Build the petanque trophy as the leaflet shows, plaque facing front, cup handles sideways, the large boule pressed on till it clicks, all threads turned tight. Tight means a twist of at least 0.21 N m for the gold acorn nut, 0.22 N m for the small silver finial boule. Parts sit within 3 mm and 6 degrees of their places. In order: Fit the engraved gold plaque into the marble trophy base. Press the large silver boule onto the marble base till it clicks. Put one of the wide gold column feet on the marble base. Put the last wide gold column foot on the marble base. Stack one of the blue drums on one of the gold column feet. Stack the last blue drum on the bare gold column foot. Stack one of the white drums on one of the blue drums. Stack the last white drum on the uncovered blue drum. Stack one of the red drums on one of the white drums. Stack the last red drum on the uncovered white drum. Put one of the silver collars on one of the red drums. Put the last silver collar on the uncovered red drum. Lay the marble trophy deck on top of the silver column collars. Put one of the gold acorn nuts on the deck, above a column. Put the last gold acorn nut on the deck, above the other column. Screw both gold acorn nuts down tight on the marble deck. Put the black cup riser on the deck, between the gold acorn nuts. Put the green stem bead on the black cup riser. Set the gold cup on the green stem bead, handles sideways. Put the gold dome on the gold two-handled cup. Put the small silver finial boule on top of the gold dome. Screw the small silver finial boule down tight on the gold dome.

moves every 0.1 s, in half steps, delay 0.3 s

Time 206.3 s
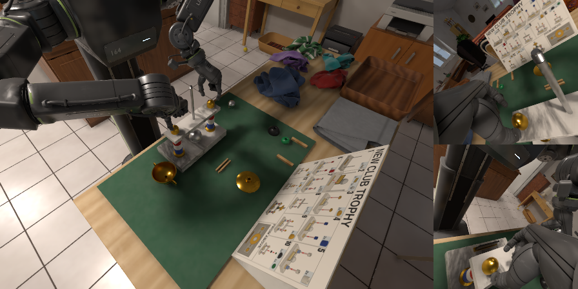C553 R469610359500600500510500599025t512514604i512565606m505536562r492533556l482533550e400553315 L496610390500600500406500533025t512487605i512435606m506464562r492466555l482467550e509512437

R498520502500484500500 L498518502500488500500
R498508502500446500500e548504511 L498506502500472500500
R499502504500410500500e582480523 L499502504500462500500e498506484
R499498504500402500500e589462528 L500500502500468500500
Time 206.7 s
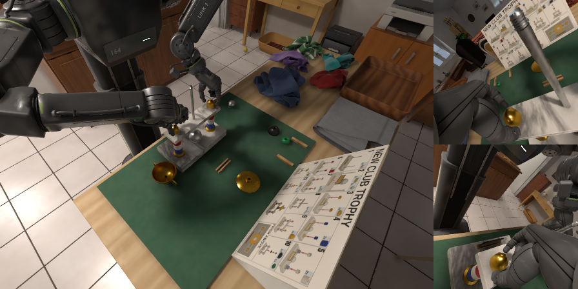C553 R468617358500600500510500600022t512516604i513563606m505536562r492533556l482533550e400557315 L496617390500600501405500532022t513485604i512437606m506464562r492466555l482467550e512519433

R501496504500420500500e579462527 L500500502500480500500
R500496502500450500500
hold
hold
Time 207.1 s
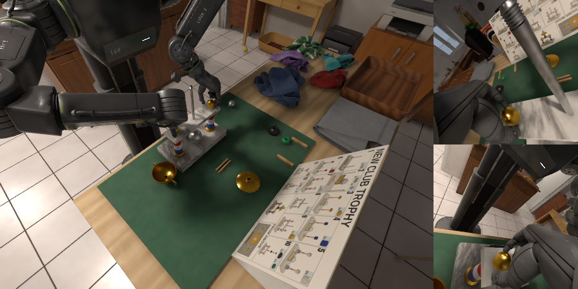C553 R468619359500600500475500597022t512516604i512564606m505536562r492533556l482533550e409555317 L496618391500600501401500517022t512485605i513437605m506464562r492466555l482467550e511520430

hold
hold
hold
R500498502500502500500t500502500i500496500e507492503 Lt500497500i500502500
